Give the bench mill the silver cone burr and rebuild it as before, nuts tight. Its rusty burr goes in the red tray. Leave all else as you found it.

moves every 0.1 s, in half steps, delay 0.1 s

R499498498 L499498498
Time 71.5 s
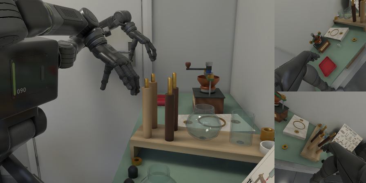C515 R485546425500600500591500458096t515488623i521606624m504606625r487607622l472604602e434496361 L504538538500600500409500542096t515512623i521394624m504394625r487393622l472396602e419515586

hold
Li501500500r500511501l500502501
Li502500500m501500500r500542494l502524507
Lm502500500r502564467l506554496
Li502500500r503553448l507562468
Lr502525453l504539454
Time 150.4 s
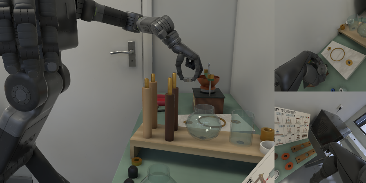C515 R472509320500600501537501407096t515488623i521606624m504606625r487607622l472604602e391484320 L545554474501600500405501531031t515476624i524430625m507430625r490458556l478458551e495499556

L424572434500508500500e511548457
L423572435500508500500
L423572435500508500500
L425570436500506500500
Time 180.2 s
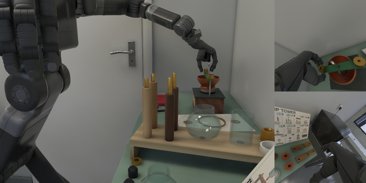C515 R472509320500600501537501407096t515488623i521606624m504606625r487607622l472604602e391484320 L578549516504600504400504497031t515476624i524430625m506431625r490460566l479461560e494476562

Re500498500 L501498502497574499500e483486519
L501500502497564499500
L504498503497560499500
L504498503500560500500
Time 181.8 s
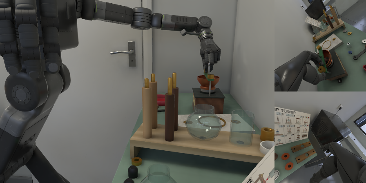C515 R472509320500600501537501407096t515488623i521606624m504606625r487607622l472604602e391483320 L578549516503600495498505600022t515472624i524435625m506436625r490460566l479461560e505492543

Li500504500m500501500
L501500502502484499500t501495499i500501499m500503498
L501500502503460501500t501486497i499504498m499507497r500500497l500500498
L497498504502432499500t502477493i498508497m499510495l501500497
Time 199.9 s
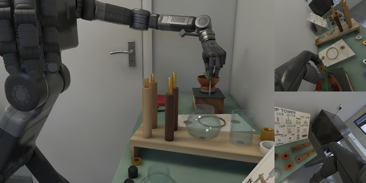C515 R472509320500600501537501407096t515488623i521606624m504606625r487607622l472604602e391483320 L574549486504600498473504596016t515468623i523437625m506437624r490460563l479461557e501489550

L498496501499424498500t502476491i499513496m500513495r500500497l500499498
L498498501498432501500r500500497l500500498
L500498500498438501500l500500498e502450499
L498498501498440501500r500499497l500499498e508448489
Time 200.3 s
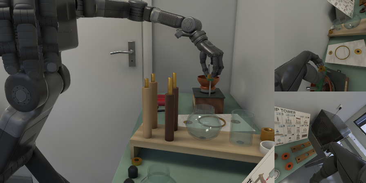C515 R472509319500600501537501407096t515488623i521606624m504606625r487607622l472604602e391484320 L573549486506600500432504573016t515468624i524438625m506437625r490460559l479460554e500478554

L498498501500438500500
L498498501500432500500t502478492i497510496m499512495l500499498
L500498500500428500500
L500498500500420500500t503480493m499511495r499499499l500499499
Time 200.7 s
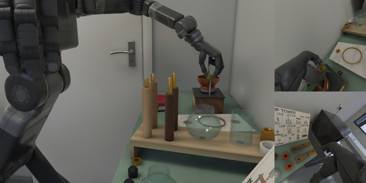C515 R472509319500600501537501407096t515488623i521606624m504606625r487607622l472604602e391483320 L573549486505600502408504540016t515468624i524438625m506437625r490459557l478459552e502474551

L500498500500404500500t503479492e530510446
L501498502500386500500t503478492i499512497m500512495r499498499
L501498502500376500500t502476491i499512496e543508400
L501498502500374500500m500512495
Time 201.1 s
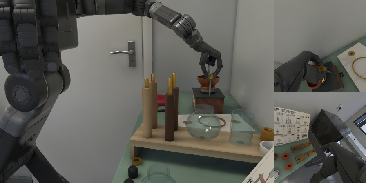C515 R472509320500600501537501407096t515488623i521606624m504606625r487607622l472604602e391483320 L573549485503600504403504477016t515468624i524438625m506437625r490458556l478458551e508476539

L501498502502374499500t502477491
L501498502502380499500t502478492i498510496e527530379
L499498503502396499500
L499498503500420500500t502486495i499506498m500507497
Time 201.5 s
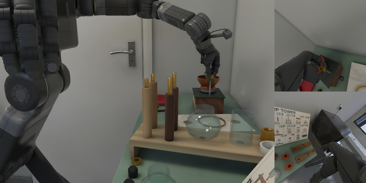C515 R472509319500600501537501407096t515488623i521606624m504606625r487607622l472604602e391483320 L574549485499600506449505414016t515468624i524438625m506437625r490457556l478458551e513481517

L497498504500452500500t500497499i500502499m500502499
L497498504500478500500t500501500i500499500m500499500
Lt500501500i500499500m500499500
Lt500502500i500498500m500498500
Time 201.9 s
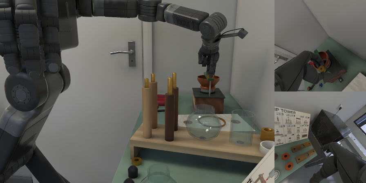C515 R473509320500600501537501407096t515488623i521606624m504606625r487607622l472604602e391483320 L574549485498600505477505403019t515470624i524437625m506435625r490457556l478458551e513483511

Lt500502500i500498500m500498500
Lt500505500i500495500m500495500r500501502l500501501
Li499495500m500496500r501503503l501502505
L499498503500520500500r500502506l500501503
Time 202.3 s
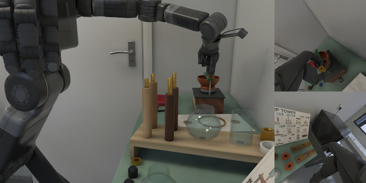C515 R472509320500600501537501407096t515488623i521606624m504606625r487607622l472604602e391483320 L574549485498600505477505403026t515474624i524433625m506432625r490458557l478458551e513483511

L499498503500546500500r500501504l501502506
L499498503500580500500e492470581
L497498504500604500500r500499504
L497496504498618501500l500500502
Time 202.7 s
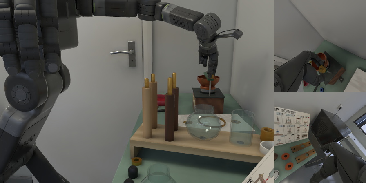C515 R472509319500600501537501407096t515488623i521606624m504606625r487607622l472604602e391483320 L574549485500600506445505417030t515476624i523430625m506430625r490460562l479461558e512479524

L495498504498624501500r500500502l500500502e467474617
L497498504498626501500r500500502
L497498504498626501500e460482597
L499496503497612499500r500501501
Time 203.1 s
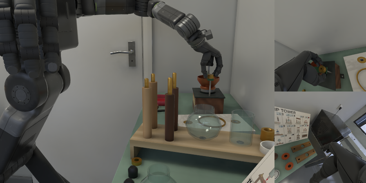C515 R472509320500600501537501407096t515488623i521606624m504606625r487607622l472604602e391484320 L573549486503600505402504482031t515476624i523430625m506430625r490459565l478461560e505475544

Re500498500 L499496503497596499500e471480551
L500500504497582499500
L502498504498574501500
L504496505498566501500
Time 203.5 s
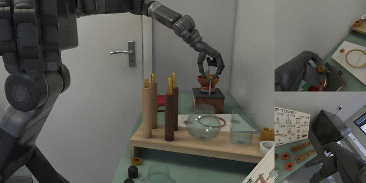C515 R472509320500600501537501407096t515488623i521606624m504606625r487607622l472604602e391483320 L573549486505600502410504543031t515476624i523430625m506430625r490460566l478461560e501473552

L504496503499560498500
L504498503499556498500
L502500504499558498500e494564510
L502500504500566500500e498584496
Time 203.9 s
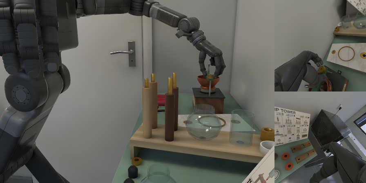C515 R472509320500600501537501407096t515488623i521606624m504606625r487607622l472604602e391483320 L574549486505600500433504574031t515476624i523430625m506430625r490460566l478461560e500478553

L500500504500576500500e507590477
L499498503500582500500e516574455
L499500503497582499500
L500500500497574499500t500499500i500501500m500502500
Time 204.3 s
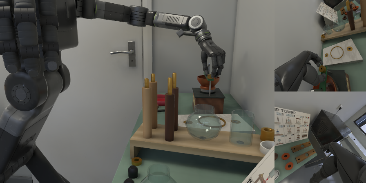C515 R472509320500600501537501407096t515488623i521606624m504606625r487607622l472604602e391483320 L574549486504600497475504597031t515476624i523430625m506430625r490460566l478461560e502492547

L500498500500552500500t500496500i500506500m500504500
L498498501502526499500i500508501
L499496503502508499500i500503500m500504500
Lt500497500i500504500m500504500
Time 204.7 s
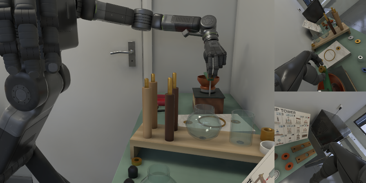C515 R472509319500600501537501407096t515488623i521606624m504606625r487607622l472604602e391483320 L574549486503600495505505600023t515473624i524436626m506434625r490460566l478461560e506493539

Li500501500m500504501
L500500504500496500500t500497500i500499500
L499500503500472500500t500501501i500501500m500501500
L499500503500446500500t501491498i499506498m500505497r500500499l501500499
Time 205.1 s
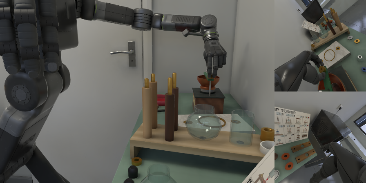C515 R472509320500600501537501407096t515488623i521606624m504606625r487607622l472604602e391483320 L574549486503600495504505600020t515471624i524436626m506436626r490460566l478461560e505493541

L499498503500428500500t502483495i499511497m499509496r500500497l501500497e468472573
L499496503499424498500t503479492i498512496m499510495e476442562
L496496502499422498500t503477491i498513496m499511495r500500497e483424548
L498496501499428498500t503477491i497514495r500500497l501500497
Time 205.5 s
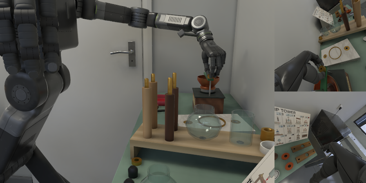C515 R472509320500600501537501407096t515488623i521606624m504606625r487607622l472604602e391483320 L574549486505600498460504592016t515468624i524437625m506439625r490460563l479461557e500485552

L498496501500434500500
L497496499500438500500r500500497e505440496
L497498499498440501500t503479492m500510496r500499497l500500498
L497498499498438501500t502480493i498514496m500509496l500500498
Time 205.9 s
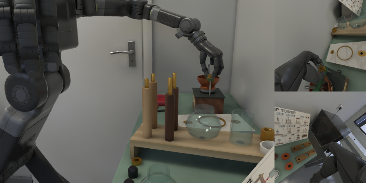C515 R472509320500600501537501407096t515488623i521606624m504606625r487607622l472604602e391483320 L573549486506600501425504566015t515468623i524437625m505439625r490460560l479461555e500474553

L497498499498432501500e511486481
L498498501500426500500t503482494i498512496r500499498l500499498
L500498500502418499500t503484495m501508497
L500498500502402499500t503485495i498511496m501507497e532506445
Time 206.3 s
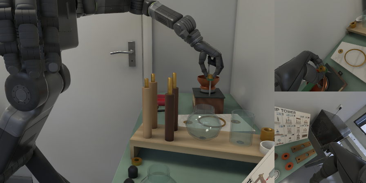C515 R472509320500600501537501407096t515488623i521606624m504606625r487607622l472604602e391483320 L573549486505600502404505528015t514468624i524437626m505439625r490459557l479460552e503473549

L500498500500386500500r499499499l500499499
L500498500500376500500i499510497m500506498
L502498499501372502500t503483494m499507497r499498499e541520385
L502498499501374502500t503481494i498511496l500499500
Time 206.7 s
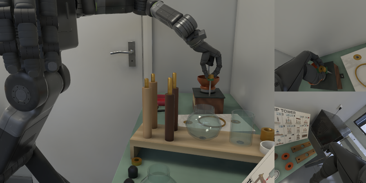C515 R472509320500600500537501407096t515488623i521606624m504606625r487607622l472604602e391483320 L574549486503600505410505457016t514469624i524438625m507439625r490458556l478459551e510476533

L500498500501378502500
L500498500501396502500
L498498501501418502500t503487496i499507498m500505498e510522409
L498498501501450502500t501497500i500502500m500501500
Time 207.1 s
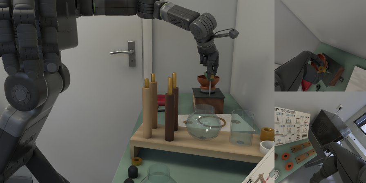C515 R472509319500600501537501407096t515488623i521606624m504606625r487607622l472604602e391483320 L574549485499600506461505408016t513469624i524439625m506439625r490457556l478458551e513481514

L496498502501476502500t501501500i500499500m500499500
Lt501501500i500498500m500499500
Lt501502500i500498500m500498500
Lt501502500i500497500m500497500
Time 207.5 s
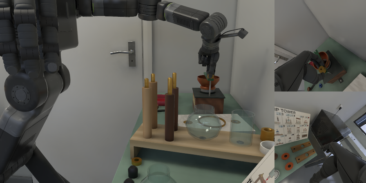C515 R472509320500600501537501407096t515488623i521606624m504606625r487607622l472604602e391483320 L574549486498600506476505403020t513472624i524436625m506437625r490457556l478458551e513482510

Lt501505500i500495500m500494500r500501502l500501502
Lt501504500i500495500r500500504
Lt502503500r500501504l501502505
Lr500502506l501501503
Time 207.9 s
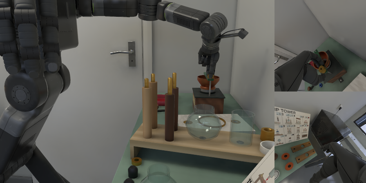C515 R472509319500600501537501407096t515488623i521606624m504606625r487607622l472604602e391483320 L574549485498600506476505403030t514476624i524431625m506431625r490458559l478459554e513482510

L498500501m501499500r500502505
Lr500501504l501501503
hold
Lr500500502l501501503
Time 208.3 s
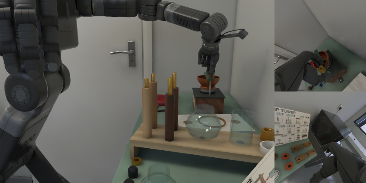C515 R472509320500600501537501407096t515488623i521606624m504606625r487607622l472604602e391483320 L574549485497600506476505403031t515476624i524431625m507430625r490460564l479461557e513482510

Ll500500502
hold
L496498502500518500500
L496498502500546500500
L497498504499580498500
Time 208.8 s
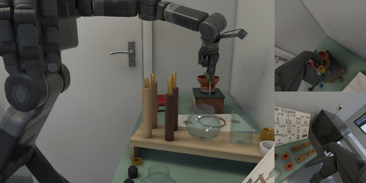C515 R472509319500600501537501407096t515488623i521606624m504606625r487607622l472604602e391483320 L574549485498600506465505406031t515476624i524431625m507430625r490460566l478461559e513481514

L498498505497604499500
L495496504498618501500e478466612
L495496504500624500500
L496496502499624498500e464474606
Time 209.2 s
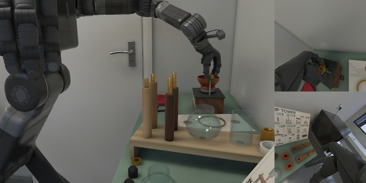C515 R472509320500600501537501407096t515488623i521606624m504606625r487607622l472604602e391484320 L573549486502600506412505454031t515476624i524431625m507430625r490460566l478461559e509475534

L497498504497624499500
L499498503498612501500
L500500504498596501500e471486551
L502498504497584499500
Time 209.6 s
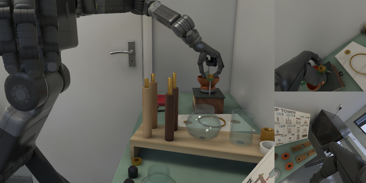C515 R472509320500600501537501407096t515488623i521606624m504606625r487607622l472604602e391483320 L573549485505600503403504526031t515476624i524431625m507430625r490460566l478461559e503473549

L502498504497572499500e488480517
L503496505499562498500
L502496504499556498500
L502498504499554498500e493542514
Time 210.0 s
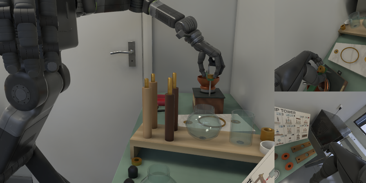C515 R472509320500600501537501407096t515488623i521606624m504606625r487607622l472604602e391483320 L573549486506600500423505563031t515476624i524431625m507430625r490460566l478461559e501471552

L501500502500554500500e492566515
L502500504500560500500e497582504
L502498504500570500500e501584488
L500500504499576498500e509580472
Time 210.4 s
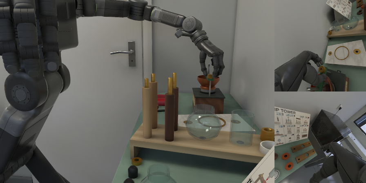C515 R472509320500600501537501407096t515488623i521606624m504606625r487607622l472604602e391483320 L574549486505600498453505588031t515476624i524431625m507430625r490460566l478461559e500484553

L499500503499578498500
L501498502499578498500i500501500
L500496500500562500500t500496500i500505500m500505500
L498498501500536500500
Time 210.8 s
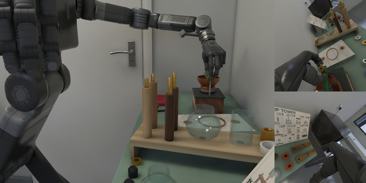C515 R472509320500600501537501407096t515488623i521606624m504606625r487607622l472604602e391483320 L574549486504600494499506600029t515476624i524432625m507431625r490460566l478461559e505493542

L499498503i500505500m500505500
Lt500497500i500505500m500505500
Lt500497500
Lt500497500m499500500
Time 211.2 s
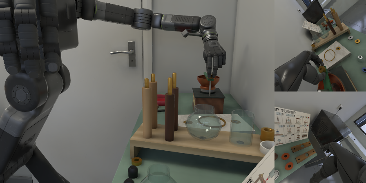C515 R472509320500600501537501407096t515488623i521606624m504606625r487607622l472604602e391483320 L573549486504600494504506600020t515472624i524438626m507436626r490460566l478461559e506493540

L499498503500484500500t500499500i499501499
L499498503500458500500t501491497i499506498m499506497r500500499l501500499
L499498503502434499500t502481494i498511497m500511496r500500497l501500497e466482569
L499498503502422499500i498511497m500511496
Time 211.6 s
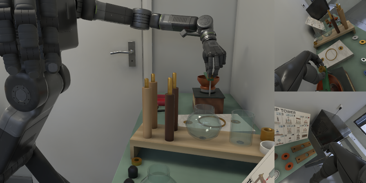C515 R472509319500600501537501407096t515488623i521606624m504606625r487607622l472604602e391483320 L574549486504600496482505598017t515469624i524439625m506437625r490460565l479461558e502492547

L498498501500420500500t501482494i498511496m500511496r500500497e477442551
L498498501497424499500t502478492i498513495m499512495r500500497l501499498e489426532
L497498504497430499500t502477492m499512495l501499498
L497498504500436500500t503478492i497511496r500500497l500499498
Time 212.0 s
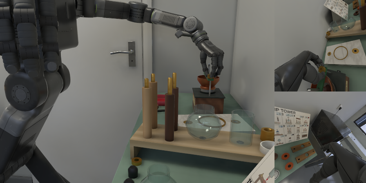C515 R472509320500600501537501407096t515488623i521606624m504606625r487607622l472604602e391483320 L573549486506600498437505578015t515469624i525440625m506438625r490460561l479460555e500480554

L496498502500440500500t503480493i497510496r500500497l500500498
L496498502501440502500t503482494i497510497m500511496l500500498
L498498501500432500500t502483495i498510497r500499497l500499498
L498500501500426500500t502484495m500510496l500499498
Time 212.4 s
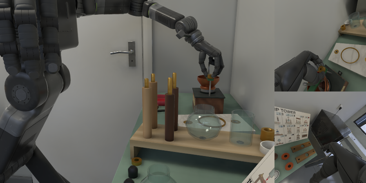C515 R472509319500600501537501407096t515488623i521606624m504606625r487607622l472604602e391483320 L573549485506600501412505547016t515468624i524439626m506437626r490460558l479460553e501475553

L498498501500420500500t502485495
L499500503501404502500t502486496i499509497m500509496r500499499l500499499e529510449
L499500503501388502500t502488496
L498500501503376501500t501488496i499508497r500499499e544510402
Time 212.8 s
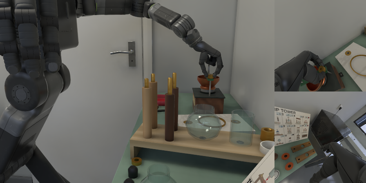C515 R472509320500600501537501407096t515488623i521606624m504606625r487607622l472604602e391483320 L574549485504600503401505490016t515469624i524439626m506437625r490458557l478458551e505476545

L498500501503372501500r500499499
L498498501503372501500t501486496
L498498501501374502500t501483495i498509497m500509496e527528379
L496500502501392502500t502482494m500510496
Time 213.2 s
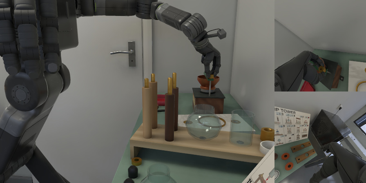C515 R472509319500600501537501407096t515488623i521606624m504606625r487607622l472604602e391483320 L574549485501600505439505421016t515470624i524440625m506438625r490458556l478458551e512481524

L496500502502414504500t501486496i498507498m500508497
L496500502501446502500t501495499i500502499m500503499
L496500502501472502500t500501500i500499500m500499500
Lt500502500i500499500
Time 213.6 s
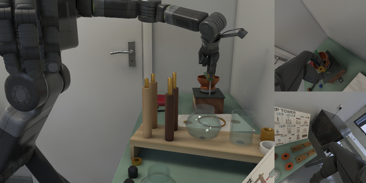C515 R472509319500600501537501407096t515488623i521606624m504606625r487607622l472604602e391483320 L574549485498600505477505403018t515470624i525439625m506437625r490458556l478458551e513484511

Lt500502500i500498500m500498500
L496500502t500503500i500498500m499498500
L496498502t500505500i500493500m499495500r500501502l500501501
Li499492500m500495500r500503503l500500503
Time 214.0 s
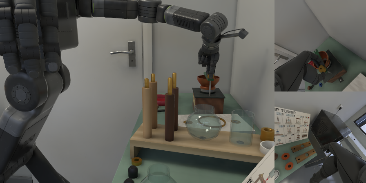C515 R472509320500600501537501407096t515488623i521606624m504606625r487607622l472604602e391483320 L574549485497600506477505403024t515473624i525435625m506434625r490458556l478458551e513485511

Lr500502506l500501503
L499498503500514500500i499498500r500501504l501502506
L499498503500540500500r500500503
L499498503500574500500i500501500r500500502l500500503e494472576
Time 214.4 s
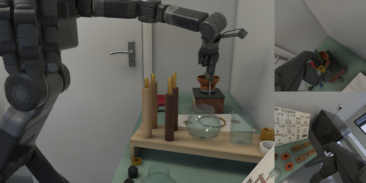C515 R472509319500600501537501407096t515488623i521606624m504606625r487607622l472604602e391483320 L574549485498600506468505405032t515476624i523429625m506430625r490460562l479461557e513484514

L497496504499602498500r500500502l500500502
L495498504498616501500r500500502
L495498504498622501500r500500502e469476617
L496498502498626501500r500500502l501500501
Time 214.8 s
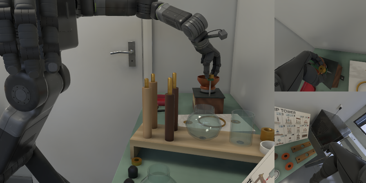C515 R472509320500600501537501407096t515488623i521606624m504606625r487607622l472604602e391483320 L573549486502600506414505449032t515476624i524430625m506430625r490460564l478461559e509479534

L496496502499626498500e458480602
L497496504499616498500r500500501
L500496504497600499500e470478558
L500500504498586501500
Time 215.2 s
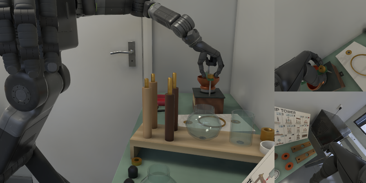C515 R472509320500600501537501407096t515488623i521606624m504606625r487607622l472604602e391483320 L573549486505600503403504523032t515476624i524430625m506430625r490460565l479461559e502475550

L504498503497576499500
L504498503497568499500
L504496503499560498500
L502498504500556500500
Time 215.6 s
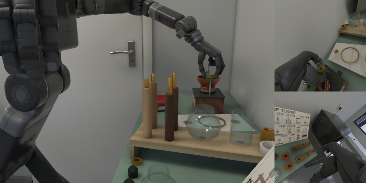C515 R472509320500600501537501407096t515488623i521606624m504606625r487607622l472604602e391483320 L573549486506600500423505564032t515476624i524430625m506430625r490460566l479461559e500474553

L502498504500558500500e494554507
L502498504500566500500e497574499
L500500504500574500500e503582483
L499500503499578498500e513576463
